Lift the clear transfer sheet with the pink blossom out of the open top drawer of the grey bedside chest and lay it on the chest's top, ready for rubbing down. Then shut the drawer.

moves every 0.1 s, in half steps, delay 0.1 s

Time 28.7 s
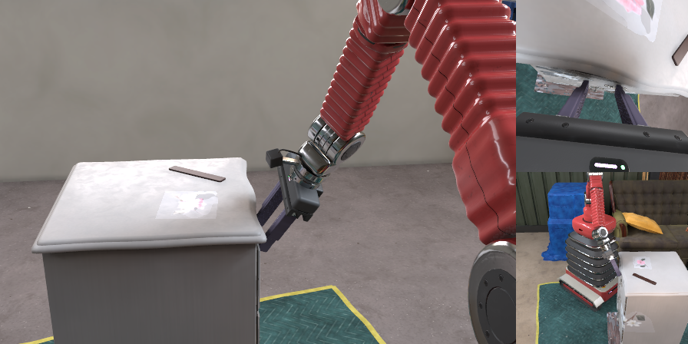C521 R499640525455583532493461592056

R500502500500498500500
R500502498500496502500
hold
hold
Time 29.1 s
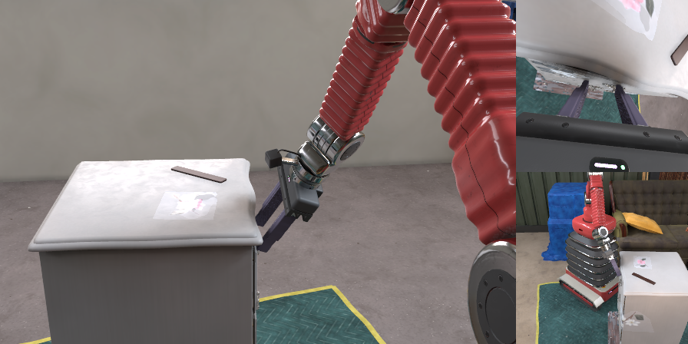C521 R499640524455583532493461592056

hold
hold
R510494502500496500540
R522486502500496500540
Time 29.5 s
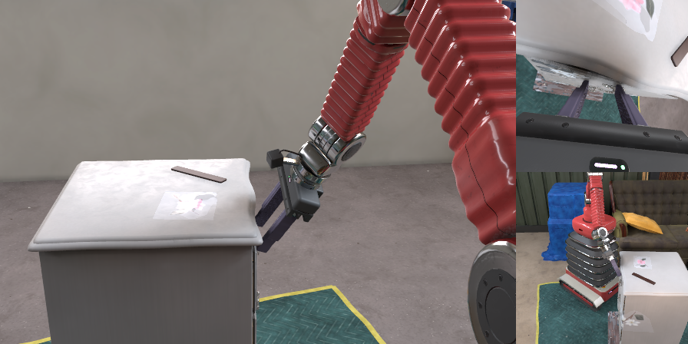C521 R499640524454583531492461592056

R540474505500500500540
R550466505500500502540
R556462506500500500540
R554464504500500500540
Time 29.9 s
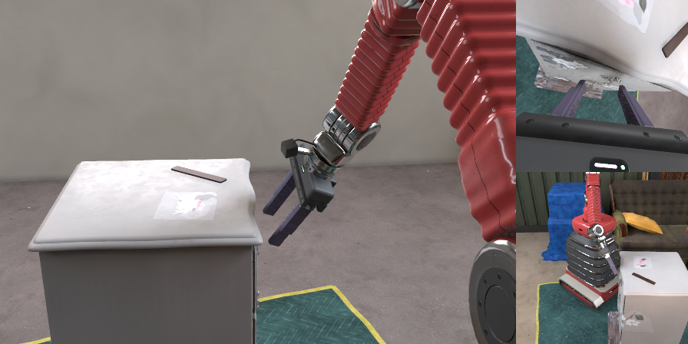C521 R507635526453583530491461592075

R542472504500500500540
R530482501500500500535
R514492503
R504498501
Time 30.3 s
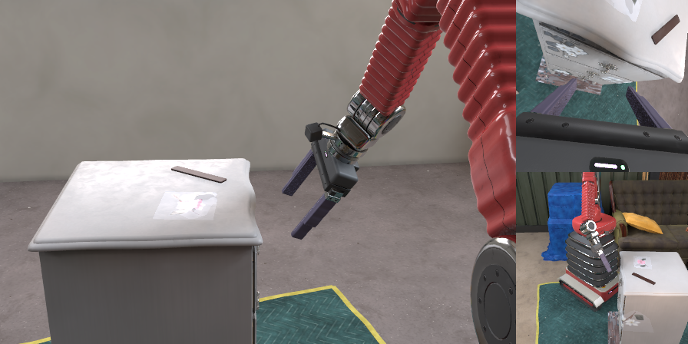C521 R516628526453583530491461592111

hold
hold
hold
hold
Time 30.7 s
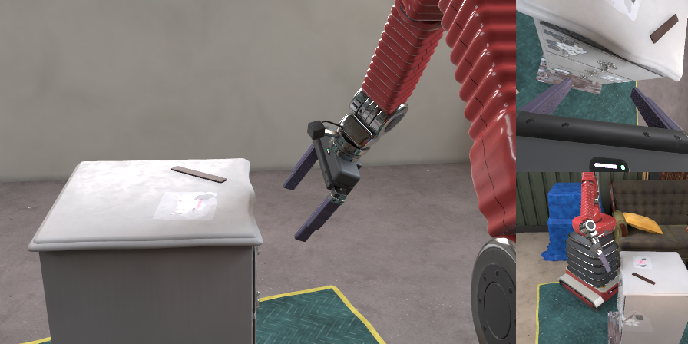C521 R516628526453583530491461592128

hold
hold
hold
hold
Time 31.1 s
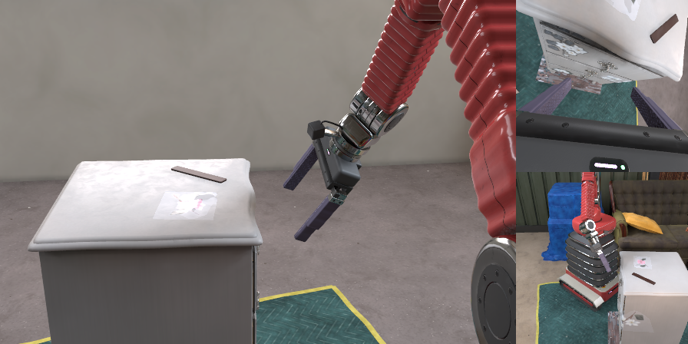C521 R516628526453583530491461592128

hold
hold
hold
hold
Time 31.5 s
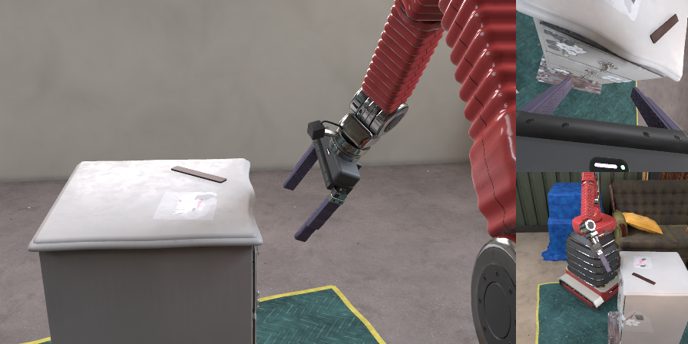C521 R516628526453583530491461592128

done
